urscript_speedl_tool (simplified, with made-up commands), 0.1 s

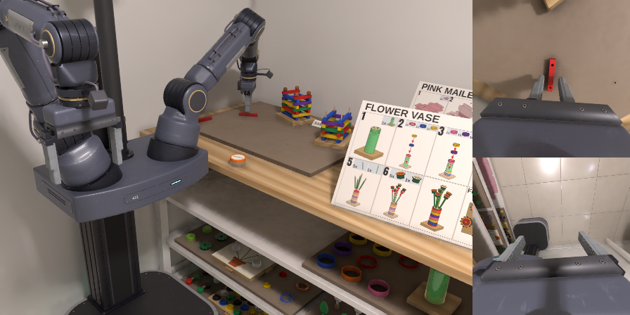R -269 337 746, 0 100 0, -71 0 -70, 110. L 53 554 1839, 0 100 0, -19 0 -98, 28. Base. Camera 1426, 0 39 92, 100 0 0

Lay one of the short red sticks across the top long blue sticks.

right: speedl(in_tool([0.000, 0.000, 0.000, 0.00, 0.00, 0.00]), a=5)
right: rq_move(0)
left: speedl(in_tool([-0.001, -0.002, 0.051, 0.00, 0.00, 0.00]), a=5)
left: rq_move(189)
set_base([0.000, 0.000, 0.00])
